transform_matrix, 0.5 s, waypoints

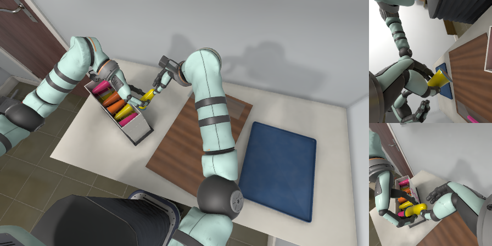R 552 9 324, -56 53 -64, 82 47 -32, 26, tips 13 20 104, 18 58 105, 3 60 105. L 517 42 294, 41 -48 -78, 70 71 -8, 23, tips 13 -22 105, 18 -58 106, 3 -58 105. Base. Camera 304 -234 760, 36 22 -91, 43 -90 -5
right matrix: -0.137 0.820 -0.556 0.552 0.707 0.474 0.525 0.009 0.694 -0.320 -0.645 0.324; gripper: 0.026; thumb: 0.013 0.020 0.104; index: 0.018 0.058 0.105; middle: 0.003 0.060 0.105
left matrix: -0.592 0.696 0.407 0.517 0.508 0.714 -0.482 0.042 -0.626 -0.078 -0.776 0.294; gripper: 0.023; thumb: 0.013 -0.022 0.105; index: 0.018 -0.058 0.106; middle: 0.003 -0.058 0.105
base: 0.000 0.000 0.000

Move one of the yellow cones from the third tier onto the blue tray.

right matrix: -0.137 0.820 -0.555 0.537 0.706 0.474 0.526 0.022 0.695 -0.319 -0.644 0.309; gripper: 0.027; thumb: 0.013 0.020 0.105; index: 0.018 0.059 0.106; middle: 0.003 0.059 0.105
left matrix: -0.598 0.694 0.401 0.517 0.508 0.715 -0.480 0.042 -0.620 -0.083 -0.780 0.295; gripper: 0.009; thumb: 0.013 -0.034 0.102; index: 0.018 -0.049 0.103; middle: 0.003 -0.054 0.104
